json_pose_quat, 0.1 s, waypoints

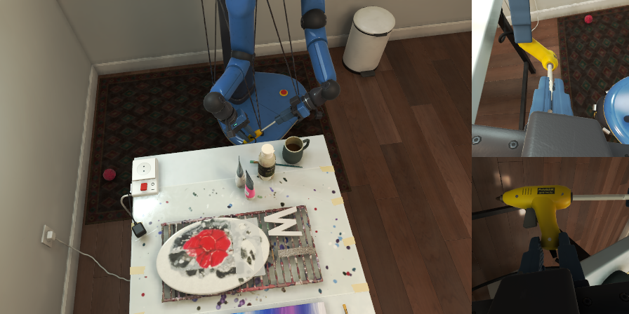R 286 -435 710, 49 26 -83, 43 75 49, 22. L 338 -314 727, -54 -64 -55, -57 76 -32, 5. Camera 772 -1049 1886, -34 37 -86, 78 62 -5
{"right": {"position": [0.286, -0.435, 0.710], "rotation": [0.203, 0.283, 0.914, 0.207], "gripper": 0.022}, "left": {"position": [0.338, -0.314, 0.727], "rotation": [0.380, 0.207, -0.857, 0.279], "gripper": 0.005}}

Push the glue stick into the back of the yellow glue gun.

{"right": {"position": [0.286, -0.436, 0.711], "rotation": [0.199, 0.284, 0.915, 0.206], "gripper": 0.001}, "left": {"position": [0.337, -0.316, 0.726], "rotation": [0.381, 0.206, -0.858, 0.276], "gripper": 0.000}}
